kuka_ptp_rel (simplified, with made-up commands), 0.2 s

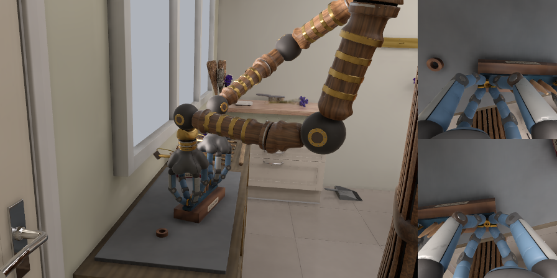R joints 30 63 -119 82 66 -55 -156, 615 -76 81, -1 10 -100, -77 -64 -6, 18, tips 0 -19 178, 18 0 179, 0 18 178, -19 0 179. L joints -28 9 22 86 2 -94 149, 603 134 83, 0 -10 -99, 80 -60 6, 17, tips 0 18 178, 19 0 179, 0 -19 178, -18 0 179. Torso joints 697. Base. Camera 67 1138 568, 41 -88 -24, -90 -43 3

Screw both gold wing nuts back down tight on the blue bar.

R: PTP_REL {A1 3.14, A2 -1.38, A3 1.16, A4 0.64, A5 0.87, A6 1.61, A7 2.27}
R: GRIP(16.1)
L: PTP_REL {A1 1.74, A2 -0.53, A3 0.22, A4 0.42, A5 4.16, A6 0.41, A7 -11.36}
L: GRIP(16.1)
